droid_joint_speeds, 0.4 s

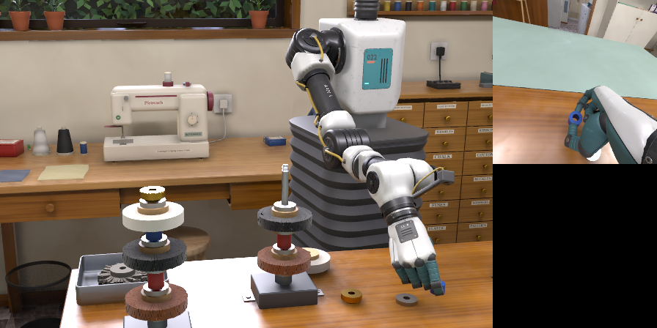R joints 48 2 52 2 -55 36, 720 -230 38, 20 36 -91, 88 -48 0, 10, tips 18 29 106, 18 65 108, 6 43 65, -10 41 58, -21 40 52. Torso joints 358. Base. Camera 1610 -899 551, -92 31 -25, 32 95 0

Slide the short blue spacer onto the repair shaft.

[0.03, 0.15, 0.64, 0.15, -0.67, -0.04, 1.00, 0.000, 0.000, 0.000, 0.000, 0.000, 0.000, 0.000, 0.003, -0.002, -0.002, 0.002, -0.002, 0.000, 0.000, 0.000, 0.000, 0.000, 0.000, 0.000]
